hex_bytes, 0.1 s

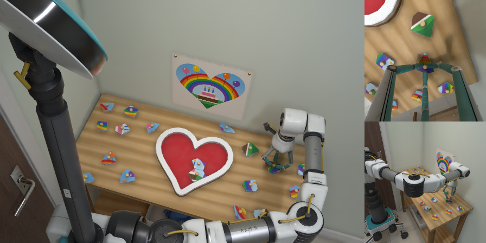R 387 1436 800, 0 100 0, 97 0 25, 17, tips 0 -15 199, 13 7 199, -14 8 199. Base. Camera 1472, 2 82 57, 100 -2 0

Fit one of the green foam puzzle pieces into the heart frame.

7FE7FE81F800800800FB0800816805800800800800800800800800800
